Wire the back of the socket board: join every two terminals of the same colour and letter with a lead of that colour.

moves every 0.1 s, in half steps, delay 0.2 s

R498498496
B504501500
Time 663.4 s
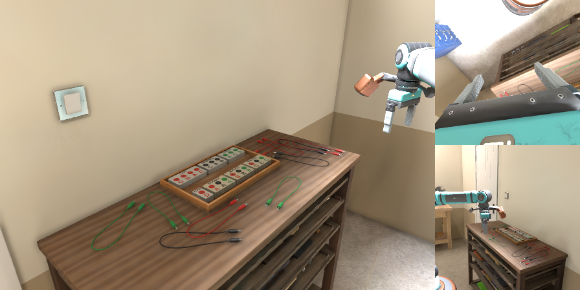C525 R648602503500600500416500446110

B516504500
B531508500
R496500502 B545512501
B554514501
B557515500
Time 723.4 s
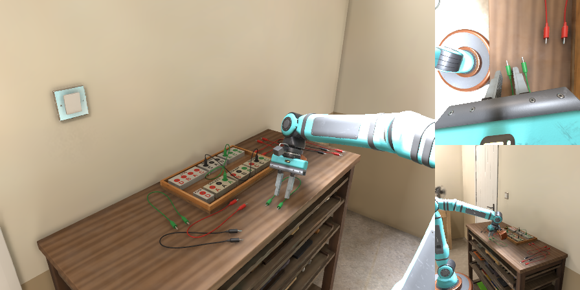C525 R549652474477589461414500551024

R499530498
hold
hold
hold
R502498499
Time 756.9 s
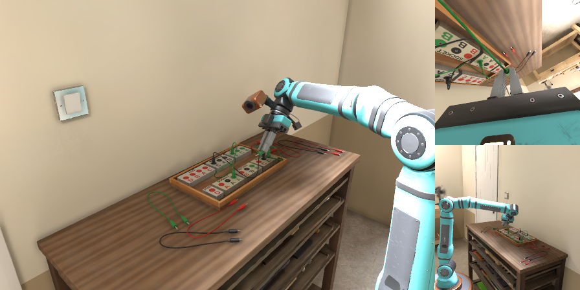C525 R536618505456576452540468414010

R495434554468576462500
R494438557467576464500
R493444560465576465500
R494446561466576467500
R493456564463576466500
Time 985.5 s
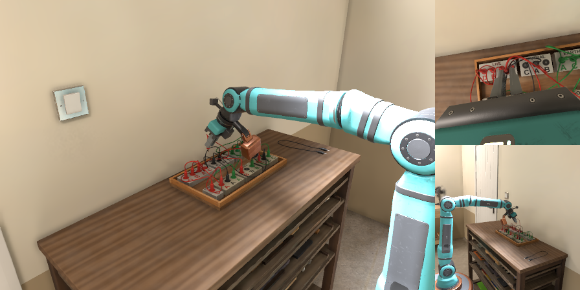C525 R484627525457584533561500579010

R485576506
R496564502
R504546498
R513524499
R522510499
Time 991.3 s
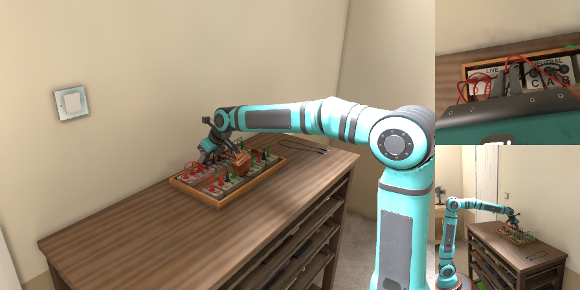C525 R483643527457584533561501579010

hold
hold
R502504499
R502510499
R502516499
R502520499
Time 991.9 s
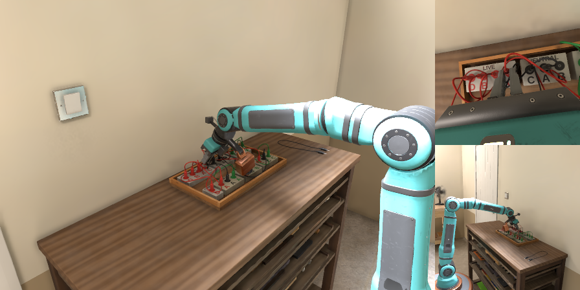C525 R485644527457584533561500579010

R502526499
R502528499
R502528499499500498500
hold
R500510500
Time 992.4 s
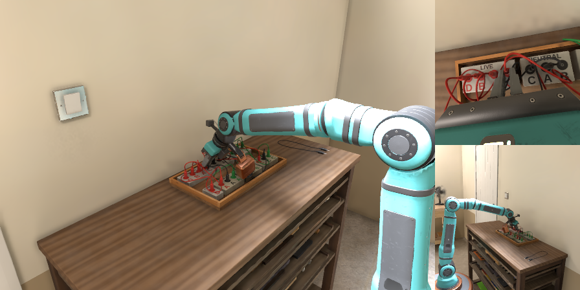C525 R485648527456583534561500579010

R500502500
R500498500
R500496500
hold
hold
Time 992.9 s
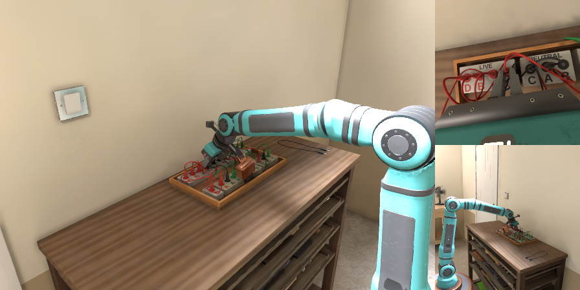C525 R485648528457584533561500579010

R500496500500500500513
hold
hold
hold
R503494497
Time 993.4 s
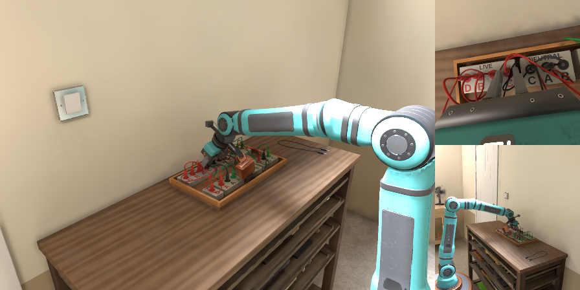C525 R485648528457584533561500579023

R509478492503500501500
R519456488505500502500
R538420481509496500500
R560394483513494494500
R593390503513492484500
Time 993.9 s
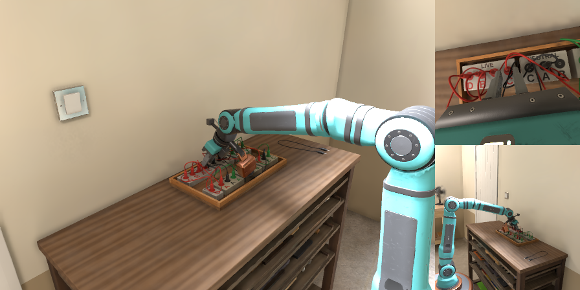C525 R487642526457583535561499579023

R618402530509494470500
R638424556503494457500
R647438567498492446500
R656454572492492436500
R661464574484492428500
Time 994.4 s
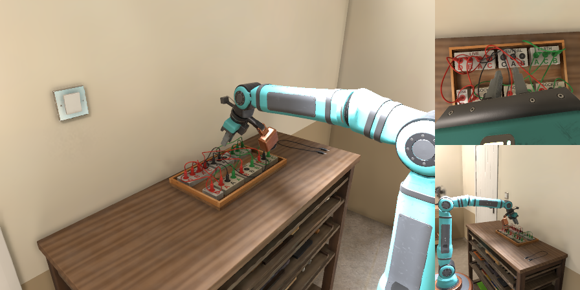C525 R511622532473589537553482583023

R664476575475496423500
R665484574469500424500
R665492572462506427500
R666496570457510431500
R663504569456516439500
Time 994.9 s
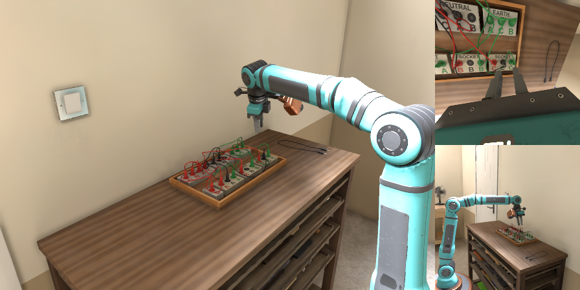C525 R545617548521596520538473589023

R660512568457520447500
R657524565462524458500
R653534562466524467500
R647550556471524478500
R641564552476524484500
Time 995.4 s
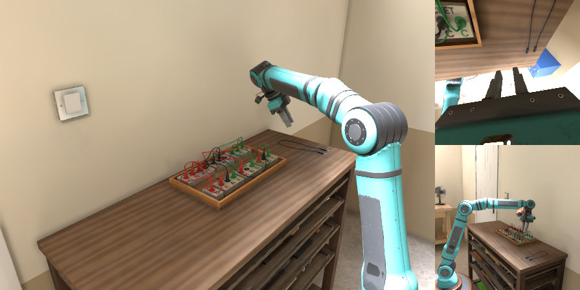C525 R581621564555582485544487589023

R630582548480524489500
R619592544482520493500
R598594534482516495500
R574584525485512496500
R545564513489508496500
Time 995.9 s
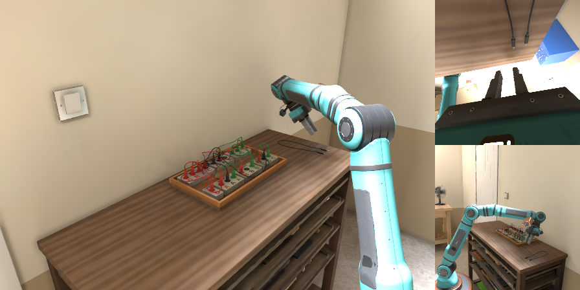C525 R606639573556575465556497583023

R524544505492504497500
R509524500
hold
hold
hold
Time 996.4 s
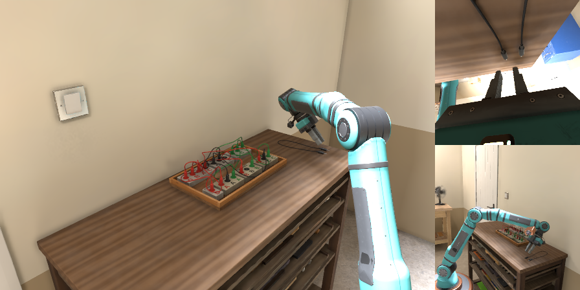C525 R611647575557572460558500581023

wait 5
R498510496495500493500
R498526496491500489500
R498542496488500481500
R498548496485500480500
R498540496488500481500
R498528496490500487500
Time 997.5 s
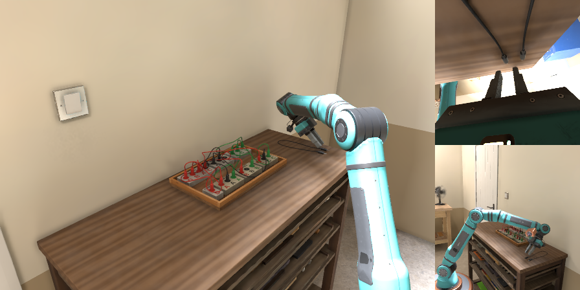C525 R611653575562564455558500581023

hold
hold
hold
R499498498
hold
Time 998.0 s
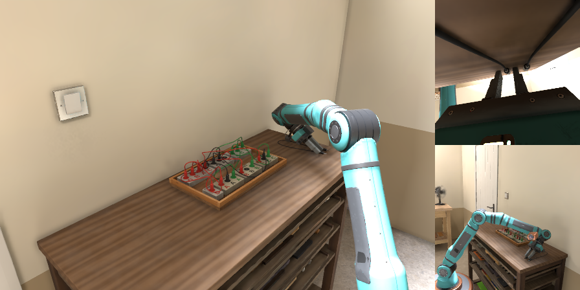C525 R611657575566558453558500581023

hold
R501496497500500500476
hold
hold
hold
R499486498504500500500
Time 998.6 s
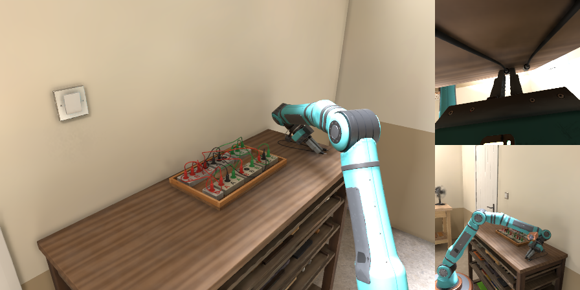C525 R611657575566558453558500581010

R499468498507500501500
R503432501515500504500
R507392506526500509500
R512362512538502516500
R515344513547500523500
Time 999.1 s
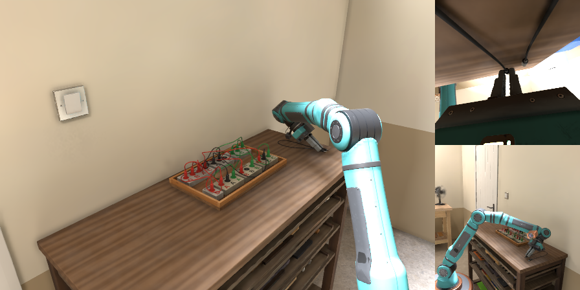C525 R611648575565563457558496581009

R518340516553500531500
R519338518560498537500
R519338518564498542500
R516336517568496547500
R515334513572496549500
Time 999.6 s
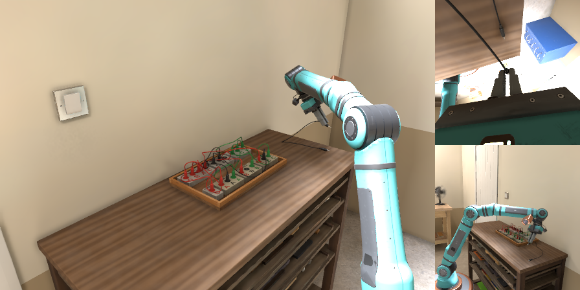C525 R615615579547587486562479576009

R513330510574496551500
R508328508577498552500
R502324504577500552500
R481328502575498552500
R448336501571494552500
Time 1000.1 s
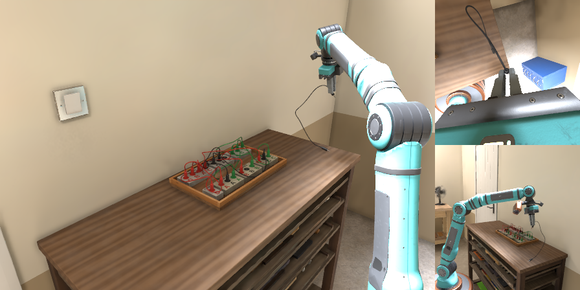C525 R617580582512593536570467563009

R407366501562490552500
R366410502550486550500
R341464500533484547500
R330510491520482541500
R346556478506482534500
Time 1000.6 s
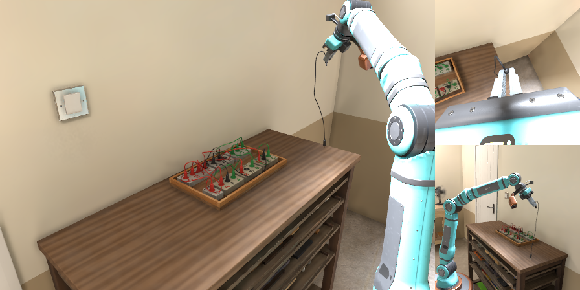C525 R601556583482570569578469553009

R373596459495484524500
R400620437487486515500
R417630414481488506500
R422624396478486501500
R424616385480486498500
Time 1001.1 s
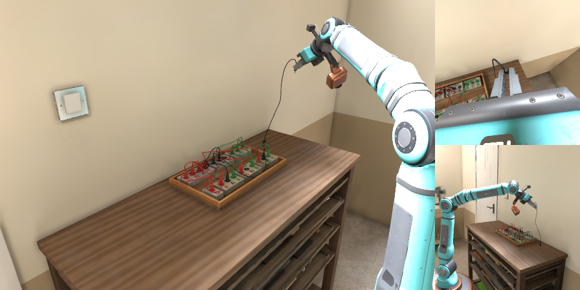C525 R572573574460564566577484562009

R423606379481484495500
R422600375481482495500
R423594372483480496500
R423592372483480496500
R424592372485480496500
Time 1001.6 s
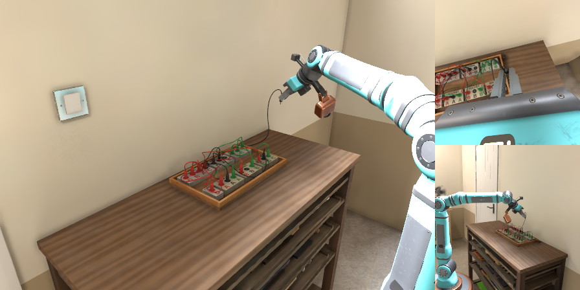C525 R557594552456572553570491571009

R424592372484478494500
R431588382485478496500
R440578397487480495500
R455564421488484497500
R471548447
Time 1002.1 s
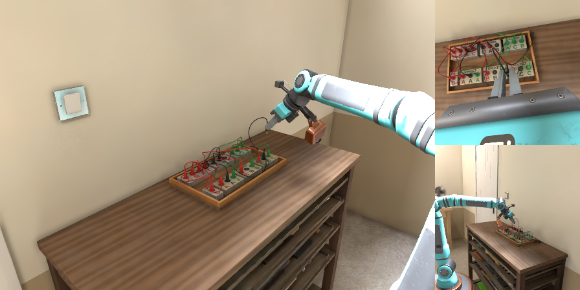C525 R541614526451578539559497581009

R485530470495494498500
hold
hold
hold
hold
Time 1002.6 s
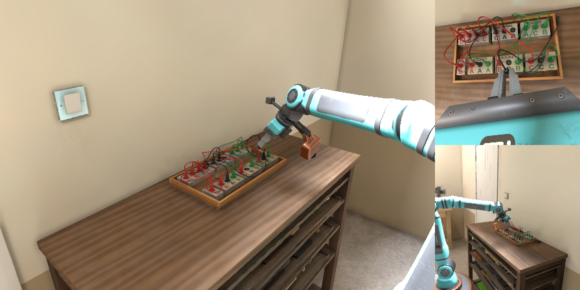C525 R536623517451581532554500584009

hold
hold
hold
R502498499
hold
